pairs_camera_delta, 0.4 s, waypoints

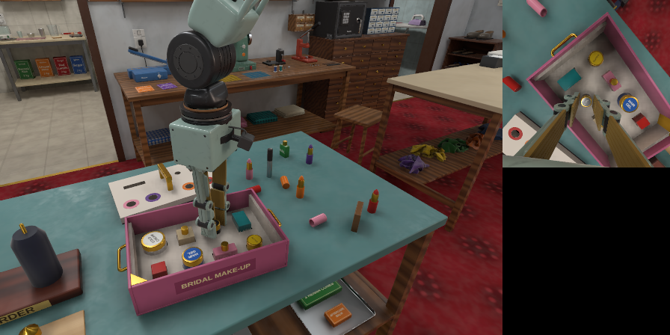R -81 116 645, -1 86 50, -40 46 -79, 34. Camera 478, 0 -86 -50

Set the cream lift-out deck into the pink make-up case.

position x=-3 y=-36 z=-17 rotation rx=+0.0 ry=+0.6 rz=+0.4
